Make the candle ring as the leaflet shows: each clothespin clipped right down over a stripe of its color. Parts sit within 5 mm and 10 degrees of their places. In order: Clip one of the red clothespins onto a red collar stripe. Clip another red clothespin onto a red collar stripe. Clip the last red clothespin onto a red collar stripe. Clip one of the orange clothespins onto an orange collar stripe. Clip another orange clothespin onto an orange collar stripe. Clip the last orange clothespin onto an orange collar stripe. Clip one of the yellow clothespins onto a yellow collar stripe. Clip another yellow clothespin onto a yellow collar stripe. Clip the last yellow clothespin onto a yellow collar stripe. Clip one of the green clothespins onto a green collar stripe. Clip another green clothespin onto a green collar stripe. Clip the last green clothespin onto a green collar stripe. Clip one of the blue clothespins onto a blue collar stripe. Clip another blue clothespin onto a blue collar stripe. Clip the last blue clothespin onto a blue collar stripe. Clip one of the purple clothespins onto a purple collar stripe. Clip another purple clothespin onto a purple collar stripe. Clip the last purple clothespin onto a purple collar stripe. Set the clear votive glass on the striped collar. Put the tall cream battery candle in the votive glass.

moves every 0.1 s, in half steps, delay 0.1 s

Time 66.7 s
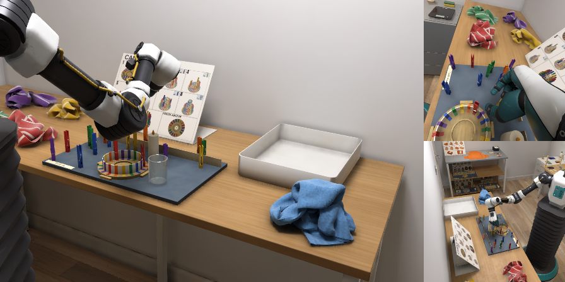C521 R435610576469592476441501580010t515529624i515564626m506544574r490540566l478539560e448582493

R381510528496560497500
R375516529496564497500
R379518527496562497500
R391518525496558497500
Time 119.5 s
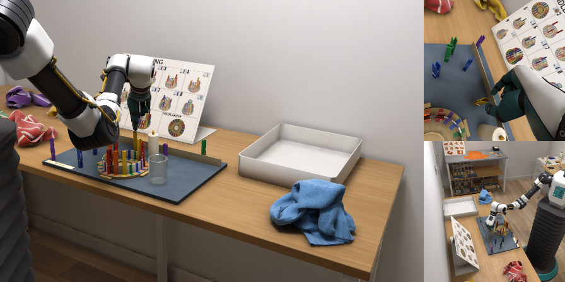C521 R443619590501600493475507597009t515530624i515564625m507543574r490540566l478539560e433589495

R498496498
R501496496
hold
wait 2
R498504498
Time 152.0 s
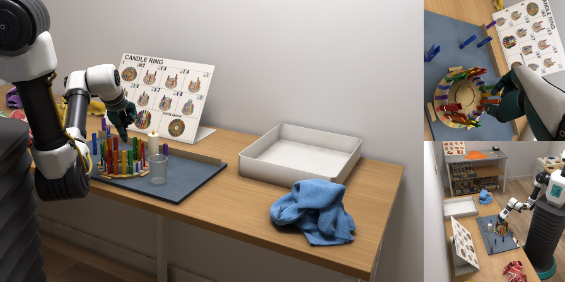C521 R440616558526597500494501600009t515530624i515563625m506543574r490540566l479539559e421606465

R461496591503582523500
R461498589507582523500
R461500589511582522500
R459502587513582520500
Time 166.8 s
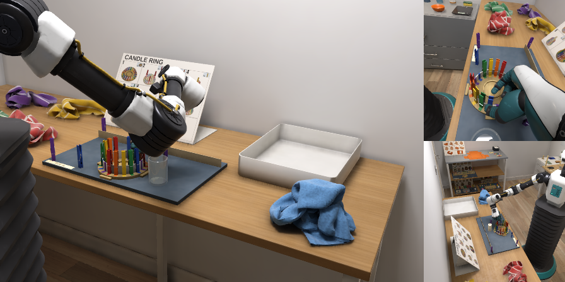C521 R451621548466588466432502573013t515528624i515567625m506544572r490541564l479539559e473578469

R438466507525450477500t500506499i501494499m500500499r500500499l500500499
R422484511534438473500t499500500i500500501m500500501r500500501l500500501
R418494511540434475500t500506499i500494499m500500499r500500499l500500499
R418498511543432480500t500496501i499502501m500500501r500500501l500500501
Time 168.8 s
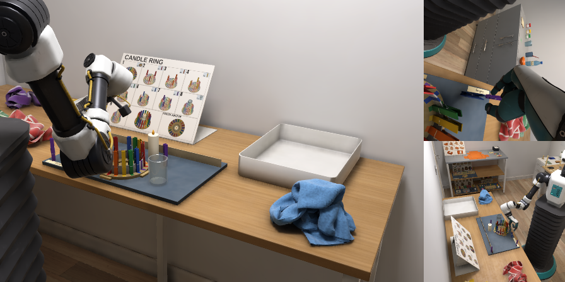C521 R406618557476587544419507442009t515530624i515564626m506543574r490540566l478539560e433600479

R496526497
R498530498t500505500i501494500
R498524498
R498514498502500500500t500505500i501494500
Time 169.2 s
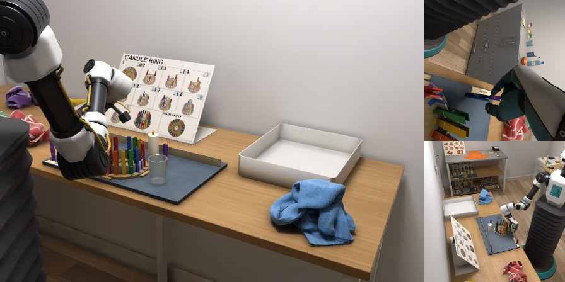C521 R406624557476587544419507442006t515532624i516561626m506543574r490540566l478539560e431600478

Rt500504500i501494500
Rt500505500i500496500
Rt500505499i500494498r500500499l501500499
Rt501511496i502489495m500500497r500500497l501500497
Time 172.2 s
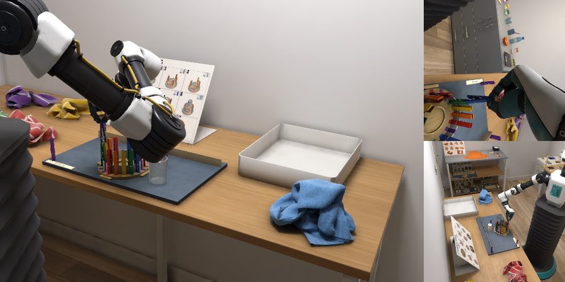C521 R425602552481587546404494471000t515538624i516553625m507545563r490543556l478542551e473580465

R496502497
R498520498498496502500
R498542498497494506500
R500556498497494508500
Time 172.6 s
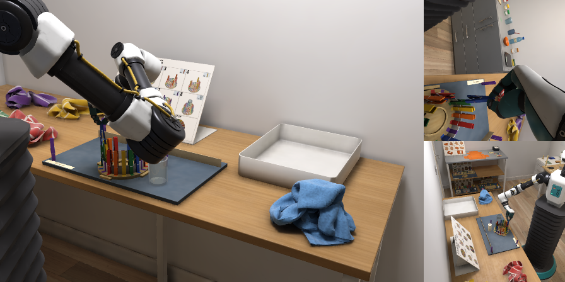C521 R425605551480587545405494470000t515539624i516553625m507545563r490543556l478542551e473580464

R500558498
R498544500
R498530500
R498520500
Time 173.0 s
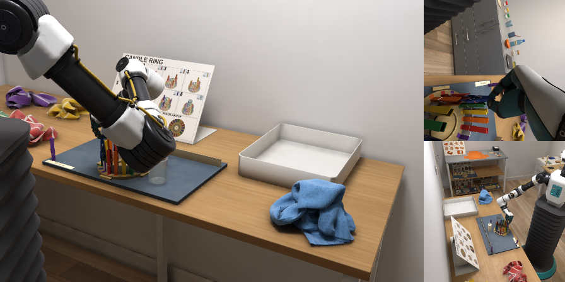C521 R425615551476586544406490469000t515539624i516553625m507545563r490543556l478542551e468585463

R498522498
R498530500
R498538500
R498530500
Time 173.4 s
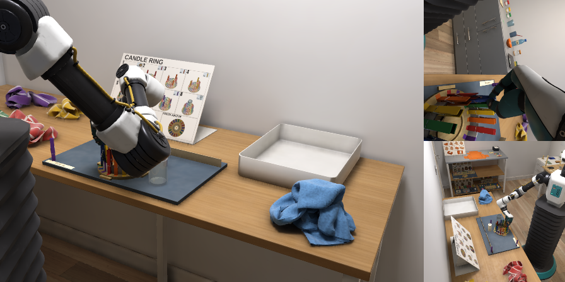C521 R425620551477587544406490469000t515539624i516553625m507545563r490543556l478542551e465588462

hold
R498500500
hold
hold
Rt501507498i501494498
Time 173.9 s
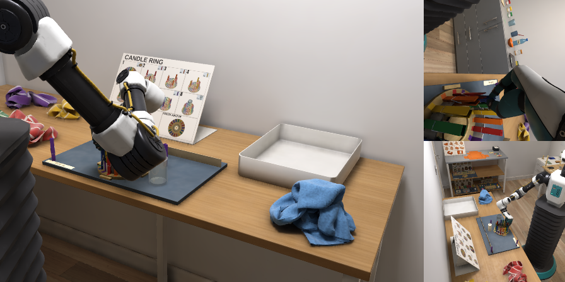C521 R425623551477587544405490469000t515539624i516553625m507545563r490543556l478542551e463589462

Rt500501500i500499500
Rt500498500i500502500
Rt501496499i500503499
Rt501490500i499511499m500500502r500499502l500499501
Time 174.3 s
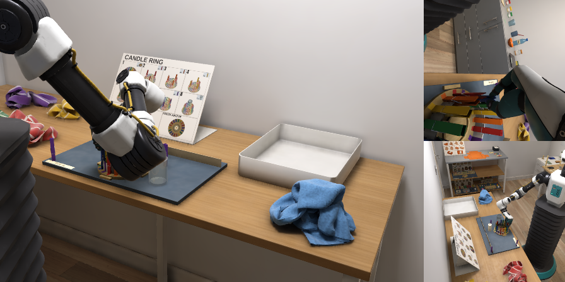C521 R425623551477587544405491469000t515537624i516555626m507545563r490543556l478542551e463589462

Rt500489500i498512499m500498506r500497503l501498505
Rt500494501i499509500m500499504r500498506l500499504
Ri500502500m500499506r500499504l501498504
R498490500t500501500m500501504l500499504
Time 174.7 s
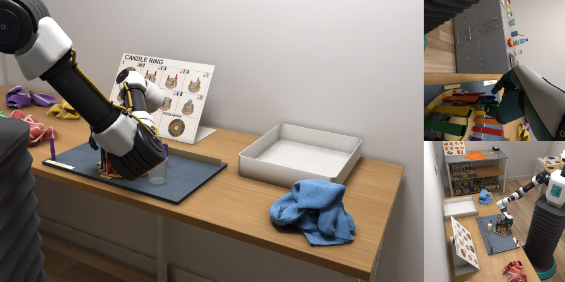C521 R425623551477587544405491469014t515526624i515567625m507544567r490540560l478540554e463589462

R498478500r500500502l501499504
R492460503496504497500t500503499i500501500m499500504r500500504
R482446510488514496500t500508498i500496499m499499502r500500503
R465448519479530493500t500501500i500499500m500499503r500500502l500500501
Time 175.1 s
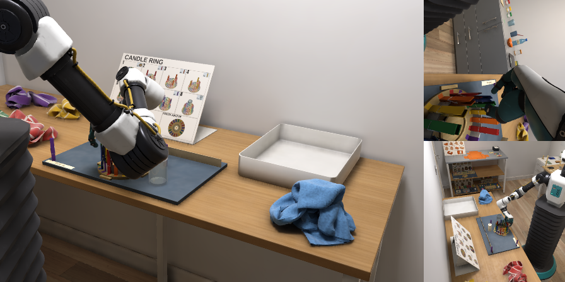C521 R425620551477587544405491469013t515528624i515567625m507544572r490540564l479539559e464588463

R447468529467548489500t500505499i500494499m500500499r500500499l500500499
R434484537457560488500t501509498i502490498m500500497r500500497l501500497
R432494541453566491500t500498501i500500501m500500501r500500501l500500501
R434496541450570497500t500499501i500501501m500500502r500500502l500500501
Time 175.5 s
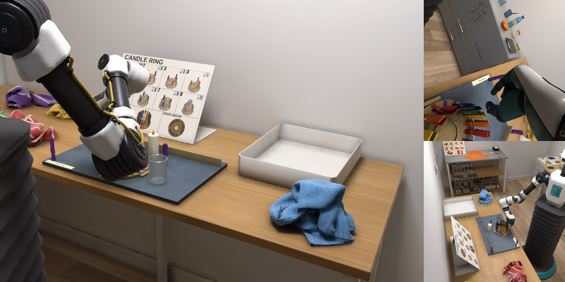C521 R416614556495596527400494503000t516537622i517559623m506544571r490540563l479539557e441599475

R438500540451570503500t499493502i498505502
R440500540452570507500m500500501
R442504538454570514500
R444504537457570518500
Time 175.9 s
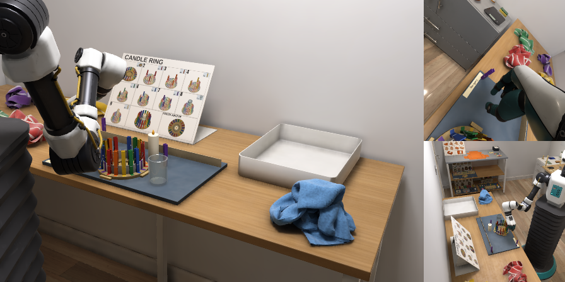C521 R405614563497600496412499548009t515530624i515564626m506543574r490540566l479539559e420599486

R444506537460570523500
R447508535464570527500
R449510529470568530500
R460510523478558527500
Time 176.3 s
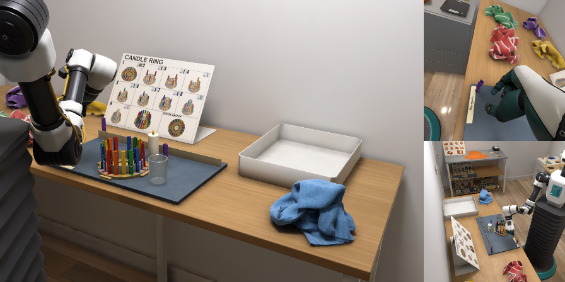C521 R395616569478595477438504578009t515530624i515564626m506543574r490540566l479539559e413598489

R469508516485542522500
R481506507492526515500
hold
hold
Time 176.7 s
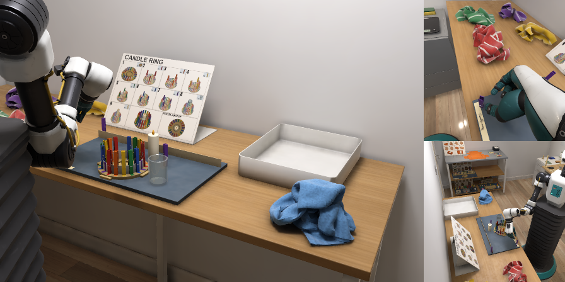C521 R388617572457587476463508593009t515530624i515564626m506543574r490540566l479539559e410599487

R498496500
hold
R496498497
R489506494
R479514491
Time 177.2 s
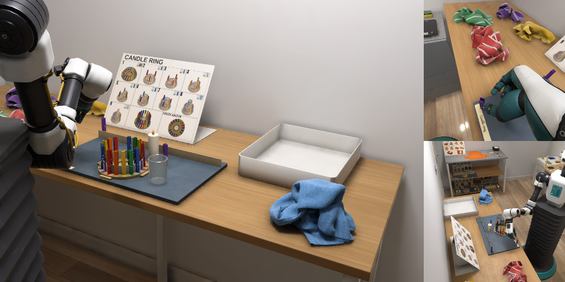C521 R388618573455586477465507593009t515530624i515564626m506543574r490540566l479539559e410599487

R471526488
R471532488500500498500t500506500i501493500
R479530489
R491520495t500506500i501493500
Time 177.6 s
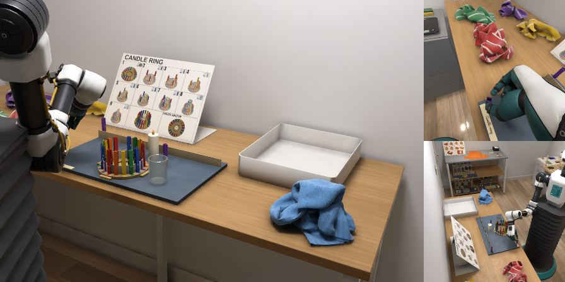C521 R383623571456586477465507593005t515532625i515561626m506543574r490540566l479539559e406600484

Rt500505500i501493500
Rt500503499i500495498
Rt501508497i502490496m500500498r500500499l500500499
Rt502515494i503485493m500500497r500500497l501500497
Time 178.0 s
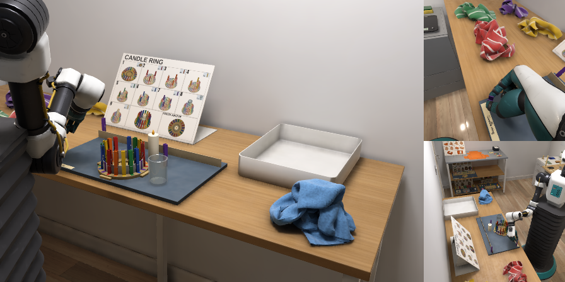C521 R383625571456587477465507593000t515535625i516557626m506543574r490540566l479539559e405600483

Rt502517494i503485494m500500497
Ri502485494m500500497r500500497l501501497
Rm500500497r500500497l501501497
R496496497m500500497
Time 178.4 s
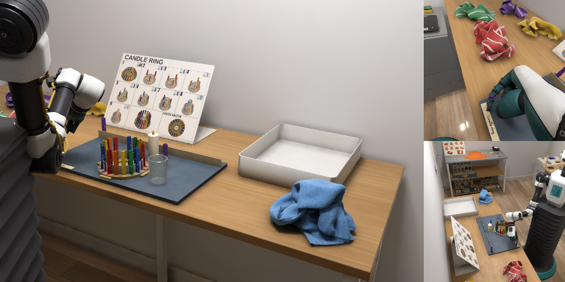C521 R383625571456587477465507593000t515538623i516555625m506543570r490540562l479539556e405600483

Rm500500497r500500497l500500498
hold
Rm500500497r500501497l500500498
hold
Rm500500497l500501499
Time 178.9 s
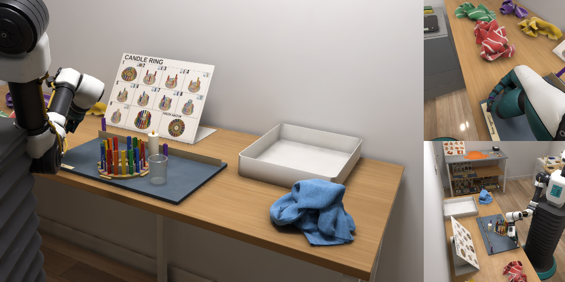C521 R382625570456587477465507593000t515538624i516555625m506544566r491541558l479540552e405600483

R498492500m500501498r499501499l500501499
R498484500
R508468499502502502500
R527448498502504502500m500501499r500502499l500501499
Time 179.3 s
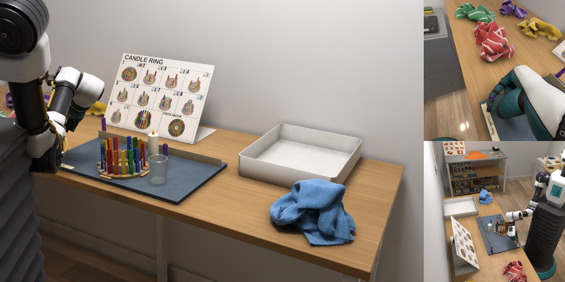C521 R383624571456587477465507593000t515538624i516555625m507545564r490542557l479541551e405600483

R557434498504508503500
R587428500506512501500
R609432499506514501500
R619438499508514503500
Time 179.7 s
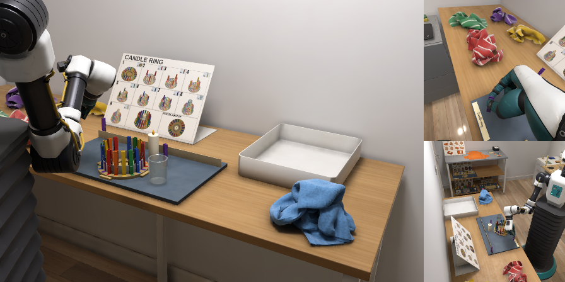C521 R395612571453587482471504595000t515538624i516555625m507546563r490543556l478542550e414600484

R621444499508516503500
R623450499508516503500
R621458501508516501500
R619472499508516501500
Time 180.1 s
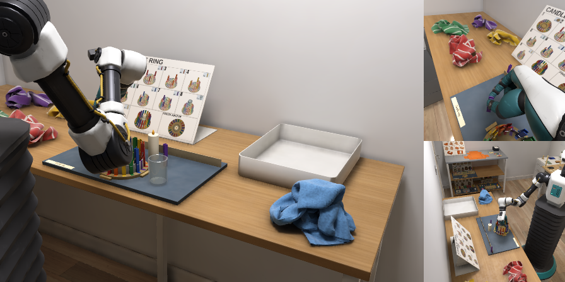C521 R419602571451587491480499598000t515538624i516555625m507546563r490543556l478542550e443596480

R599490500508514501500
R567510499
R532516501502504502500
R512510500
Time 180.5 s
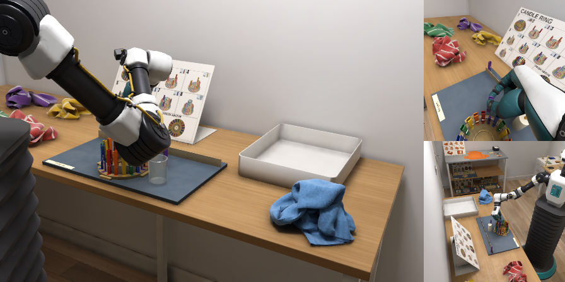C521 R436601572450586498488495599000t515538624i516555625m507546563r490543556l478542550e465586472

R500502500500502500500
hold
hold
R498520500494504497500
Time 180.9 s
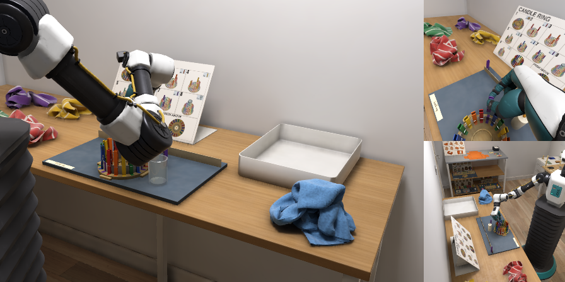C521 R437602572449586499489495599000t515538624i516555625m507546563r490543556l478542550e466585471

R496542501489506494500
R496558501489508494500
R496556501493506495500
R498544500
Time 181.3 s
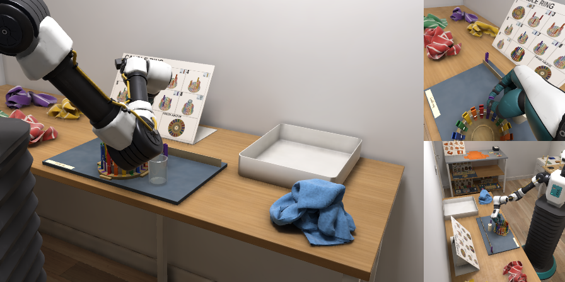C521 R437611572452587496492501600000t515538624i516555625m507546563r490543556l478542550e461589472

R498530500498500498500
R498520498
R498520500
R498530500
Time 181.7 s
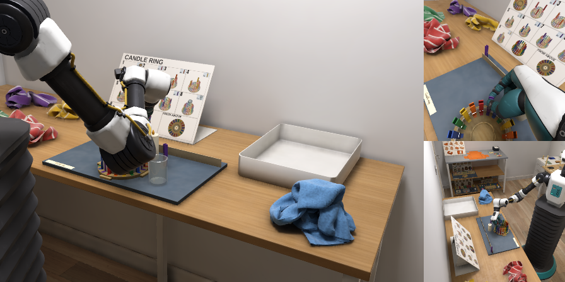C521 R437617572452588495493502600000t515538624i516555625m507546563r490543556l478542550e457591472

R498538500
R498530498
hold
hold
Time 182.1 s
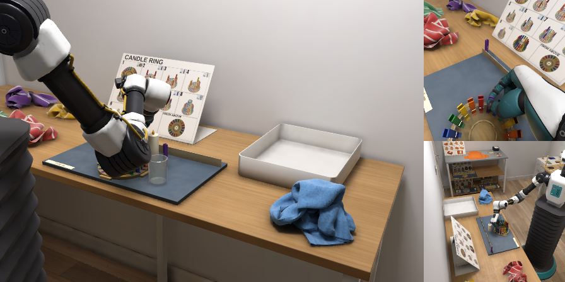C521 R437623572452588495493502600000t515538624i516554625m507546563r490543556l478542550e455593471

hold
Rt501507498i501493498
Rt501500500i500499500
Rt500498500i500502500
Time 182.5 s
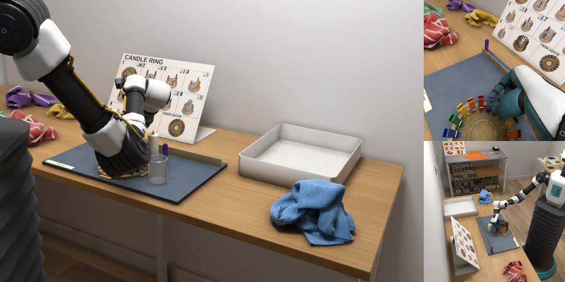C521 R437623572453588495493502600000t515537624i516556626m507546563r490543556l478542550e454593471

Rt500497499i500503499
Rt500492500i499509499m500500502r500499502l500499501
Rt500491500i499510499m500498507r500496504l500499503
Rt500494501i499507501m500499504r500499505l501498506
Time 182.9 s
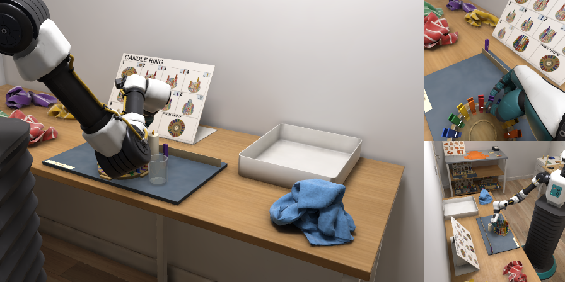C521 R437623572453588495493502600008t515531624i516562625m507545564r490542557l478541551e454593471

Ri500502501m500499506r500499503
R498490500m500500505r500501504
R498478500i500499500m500500505r500501503l500500502
R493462509500502498500t500505499i500496499r500499504l500500503
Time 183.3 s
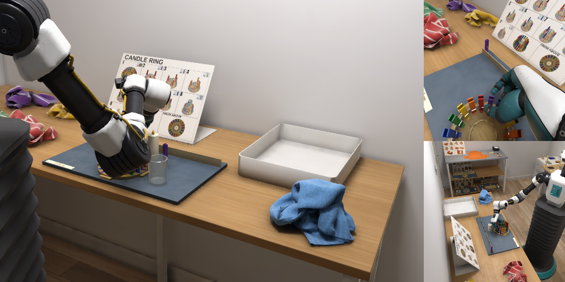C521 R437623572453588495493502600014t515527624i515567626m507544572r490541562l479539557e454593471

R484446524499504496500t501509498i501492498m499500500r500499501l500500501
R472448555499508492500t500503499i500497499m499500501r500499502l500500502
R455468591498514488500t501506499i501494499m500500499r500500499l500500499
R443490615496518485500t501509497i501491497m500500497r500500497l501500497
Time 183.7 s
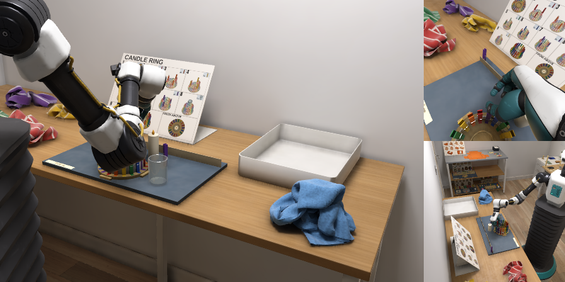C521 R433614581456590497498503600005t515533623i516561624m506544573r490540565l478539559e446594483

R436500626496520483500l501501497
R439502619496518483500t499493502i498507502m500500502r500500502l500500502
R444504607496516483500m500500502r500500502l500499503
R452504594496516485500m500500502r500500502
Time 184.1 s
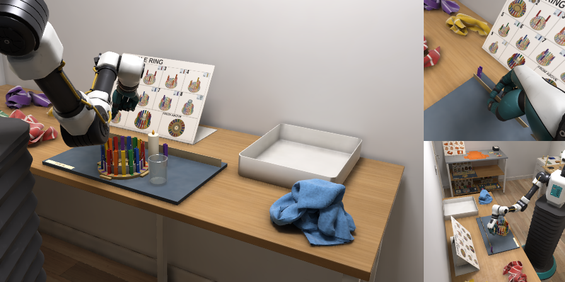C521 R423615602463593498509506599001t516535623i516559624m506544572r490540564l479539558e427590500

R458504583498514486500m500500502r500500502
R464506572498512488500
R470506558499510490500i500501500m500500501
R476506543499508492500
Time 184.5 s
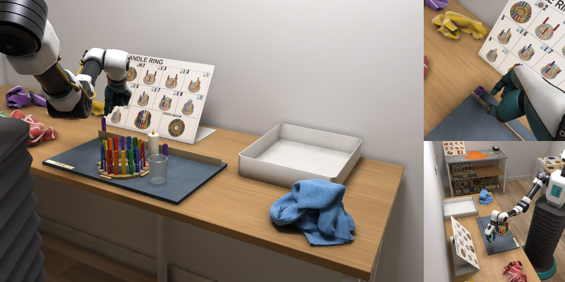C521 R416616618470595498517507598009t515530624i515564625m506544575r490540566l479539559e415577514

R484506528
R492502513
R495500503500502498500
hold
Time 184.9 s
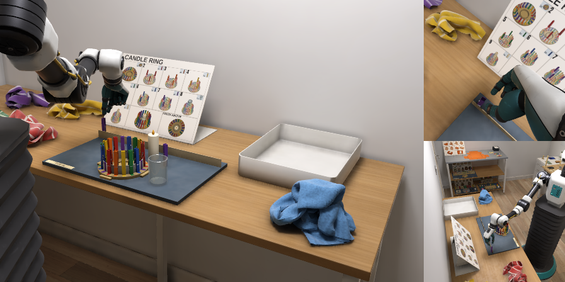C521 R413618623473596498520507598010t515529624i515564625m506544575r490540566l479539559e411569520

hold
hold
R494506497
R488516498
R484528498502500500500
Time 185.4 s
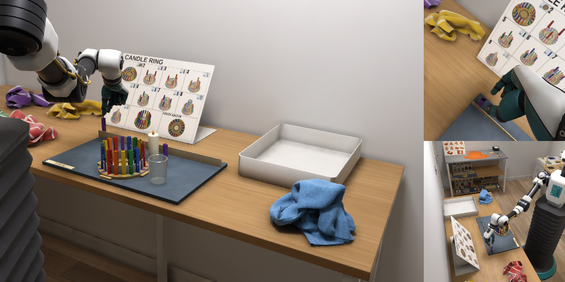C521 R413618623474596499521507598010t515529624i515564625m506544575r490540566l479539559e411569520

R486530500t500505500i500495500
R490526497
R494514499t500505500i501495500
Rt500505500i501495500
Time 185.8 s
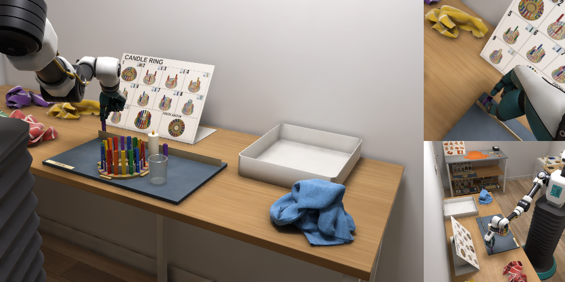C521 R411624624473596499521507598005t515533624i515561625m506544575r490540566l479539559e409569521

R498500498i501495500
Rt500502499i500498499
Rt501508497i501492497m500500498r500500498l500501499
Rt502514495i502487495m500500497r500500497l501500497
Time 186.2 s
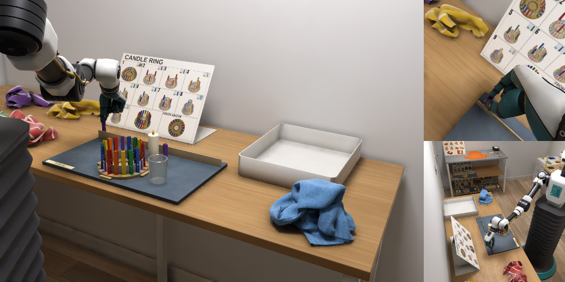C521 R411625624473596499521506598001t515535625i516558626m506544575r490540566l479539559e409568521

Rt502516494i503485494m500500497l501500497
Rm500500497r500500497l501501497
R499496496m500500497r500500497l501500497
Ri501487495m500500497r500500497l500500498
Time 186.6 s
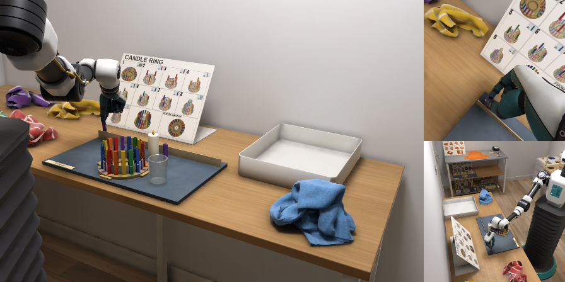C521 R411625624473596499521507598000t515538623i518555625m506544571r490540563l479539556e409569521

Rt502513496m500500497r500500497l500500498
hold
Rm500500497r500501497l500501498
hold
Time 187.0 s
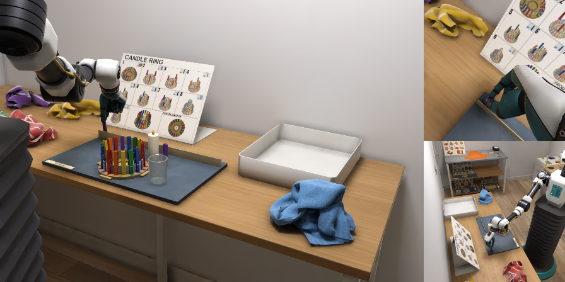C521 R411625624473596499521506598000t515538624i516555625m506544567r491540559l479540553e409569521

R498488498m500500497
R496478497498500500500m500500497r499501499l500501499
R499458492498498500500
R505440480500492500500
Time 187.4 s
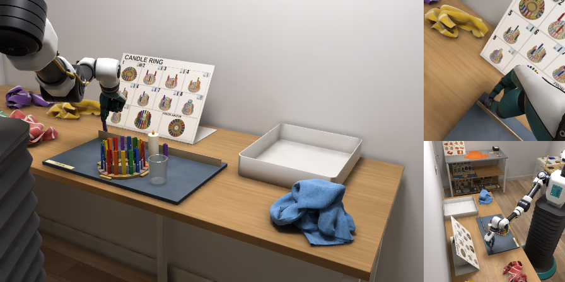C521 R411624624473596499521507598000t515539624i516555625m506544564r490541557l479541552e409569521

R517430464502482500500m500501499r500501499
R530432448502472500500
R542438429502462500500
R553444413504450501500
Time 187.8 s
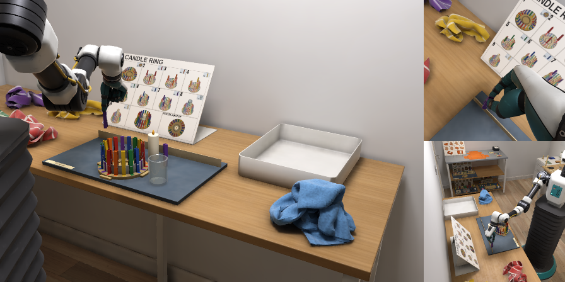C521 R414613618474596497511506599000t515539624i516555625m507545562r490542556l478541551e413575517

R561452396504440501500
R567458384506434503500
R570464377504430503500
R575470371503428505500
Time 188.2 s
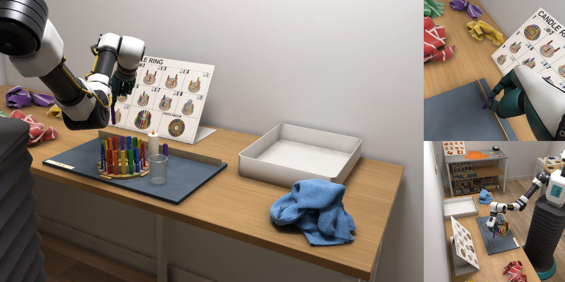C521 R425604600476597492476502597000t515539624i516555625m507545562r490542556l478541551e429583507

R575476371503426505500
R575484371503428506500
R572488373503428506500
R572496375503430506500
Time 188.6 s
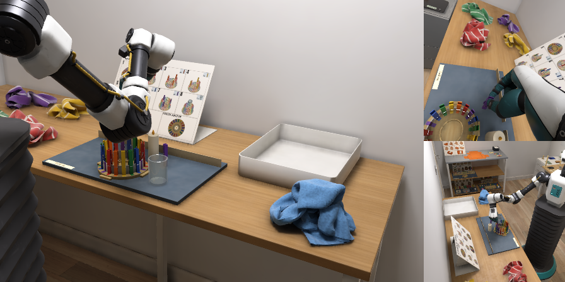C521 R439600576480597484435499576000t515539624i516555625m507545562r490542556l478541551e455582493

R562502392501440506500
R546510420499456506500
R525510453499474504500
R511506479
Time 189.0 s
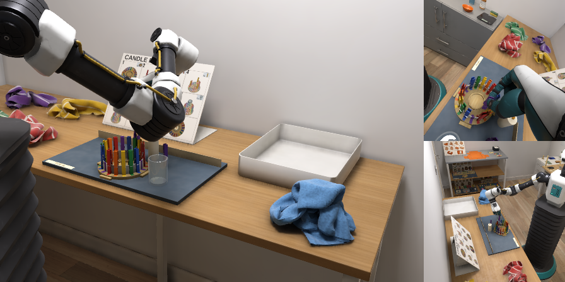C521 R451601555485597479411496545000t515539624i516555625m507545562r490542556l478541551e472574481

R503500494500496502500
R500498500
hold
R498502500498500498500
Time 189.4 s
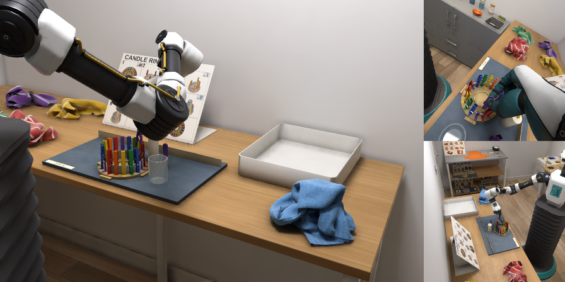C521 R453602553485596478408494540000t515539624i516555625m507545562r490542556l478541551e474573479

R496520501493500493500
R494542503486502486500
R492558503486502486500
R494558503490502488500t503513495r500501499l500501500
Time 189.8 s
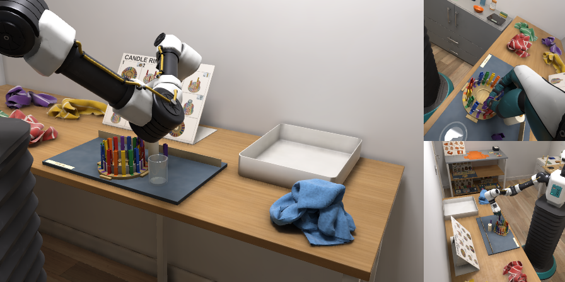C521 R453606553488596474408499540000t515539624i516555625m507545562r490542556l478541551e470576482

R498544502
R500528500
R498518498
R499518496
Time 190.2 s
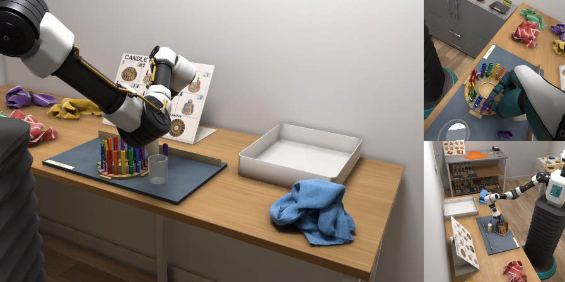C521 R453616553492595470409506541000t516539623i516555625m507545562r490543556l478542551e464581484

R496530497
R498540498
R496530497
R498512498
